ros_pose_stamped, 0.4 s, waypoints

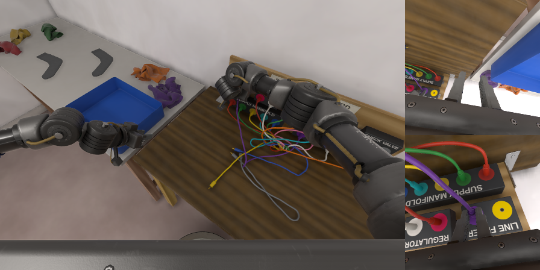R 761 -184 171, 61 -44 -66, 58 82 -1, 14. L 519 222 174, 58 -32 -75, 48 88 0, 28. Base. Head 0 54. Camera 123 1 723, 58 0 -81, 0 -100 0
right_pose: {position: {x: 0.7606, y: -0.1841, z: 0.1708}, orientation: {x: 0.275, y: 0.867, z: -0.129, w: 0.394}}
right_gripper: {position: 0.0138}
left_pose: {position: {x: 0.5193, y: 0.2217, z: 0.1743}, orientation: {x: 0.230, y: 0.906, z: -0.087, w: 0.345}}
left_gripper: {position: 0.0278}
base: {forward: 0.0000, left: 0.0000, turn_left: 0.000}
head: {pan: -0.001, tilt: 0.948}

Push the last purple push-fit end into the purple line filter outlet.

right_pose: {position: {x: 0.7657, y: -0.1890, z: 0.1707}, orientation: {x: 0.276, y: 0.866, z: -0.130, w: 0.395}}
right_gripper: {position: 0.0000}
left_pose: {position: {x: 0.5197, y: 0.2216, z: 0.1742}, orientation: {x: 0.230, y: 0.906, z: -0.087, w: 0.345}}
